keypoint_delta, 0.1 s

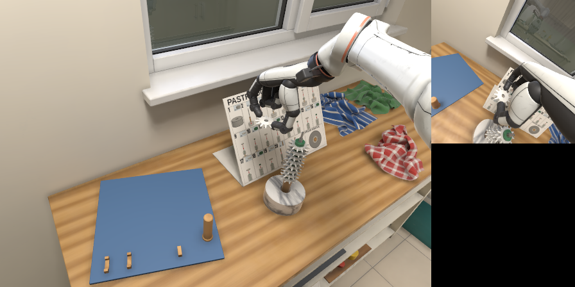R 151 435 597, -10 99 -5, -58 -2 82, 23, tips 23 35 155, 24 97 157, 10 64 89, -14 61 80, -31 59 73. Base. Camera 725, 3 65 76, 100 -4 0

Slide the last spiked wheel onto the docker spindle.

R550494501494499508510500483t501507498i501494498m500500500r500500499l501499500 B500500500
